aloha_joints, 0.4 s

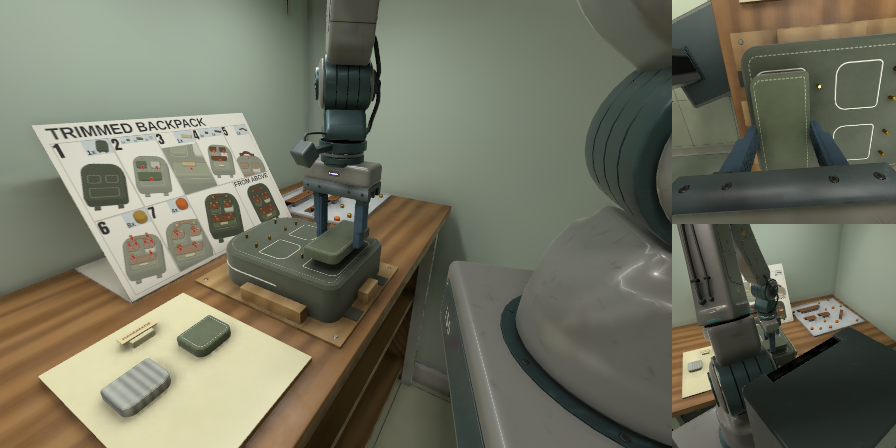R joints 11 26 -33 135 33 27 -145, 326 -226 108, 0 0 -100, 96 -29 0, 57. Torso joints 554. Base. Camera 239 214 324, 19 -90 -40, -98 -22 3
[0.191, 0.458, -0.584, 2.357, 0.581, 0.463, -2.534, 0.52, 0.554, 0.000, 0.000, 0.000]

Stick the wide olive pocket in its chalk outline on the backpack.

[0.250, 0.502, -0.515, 2.359, 0.637, 0.413, -2.583, 0.42, 0.554, 0.000, 0.000, 0.000]
